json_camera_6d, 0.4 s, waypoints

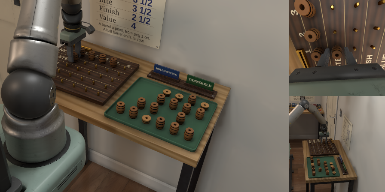R -290 -165 1230, -9 80 59, -40 51 -76, 40. Base. Camera 1526, 9 -80 -59
{"arm": {"position": [-0.290, -0.165, 1.230], "rotation": [0.910, 0.308, -0.276, -0.404, 0.513, -0.758], "gripper": 0.040}, "base": [0.000, 0.000, 0.000]}

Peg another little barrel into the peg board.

{"arm": {"position": [-0.280, -0.187, 1.202], "rotation": [0.910, 0.308, -0.276, -0.404, 0.513, -0.758], "gripper": 0.046}, "base": [0.000, 0.000, 0.000]}
